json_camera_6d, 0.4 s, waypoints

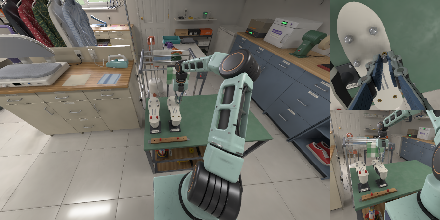R 103 -69 858, 0 67 74, 100 -3 3, 13. Base. Camera 781, 0 -67 -74
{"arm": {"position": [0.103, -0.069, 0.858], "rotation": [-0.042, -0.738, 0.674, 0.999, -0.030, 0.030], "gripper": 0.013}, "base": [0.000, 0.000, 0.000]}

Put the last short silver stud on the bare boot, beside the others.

{"arm": {"position": [0.102, -0.060, 0.869], "rotation": [-0.043, -0.740, 0.671, 0.999, -0.030, 0.031], "gripper": 0.000}, "base": [0.000, 0.000, 0.000]}
